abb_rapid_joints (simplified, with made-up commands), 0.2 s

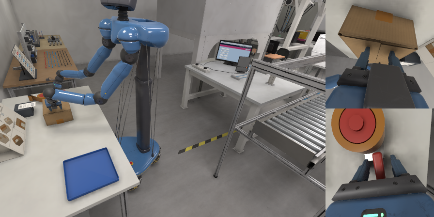R joints 44 33 52 23 -69 121, 574 -570 19, 46 7 -88, 17 -99 0, 60. L joints -22 29 75 31 -90 116, 565 -109 122, 0 -56 -83, 100 -1 0, 56. Torso joints 682. Base. Camera 475 1246 870, -46 -71 -53, -86 51 6
T_ROB_R: MoveAbsJ [43.5,32.7,52.2,23.4,-69.0,121.3], v10, fine, tool0;
T_ROB_R: g_MoveTo 60.4;
T_ROB_L: MoveAbsJ [-22.4,29.1,74.7,31.3,-89.6,115.6], v10, fine, tool0;
T_ROB_L: g_MoveTo 56.0;
Set_torso [682.0];
Set_base [0.0,0.0,0.0];

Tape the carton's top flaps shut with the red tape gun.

T_ROB_R: MoveAbsJ [43.5,33.1,51.4,23.5,-68.9,121.0], v20, fine, tool0;
T_ROB_R: g_MoveTo 20.4;
T_ROB_L: MoveAbsJ [-22.6,29.2,73.6,31.3,-88.8,115.3], v30, fine, tool0;
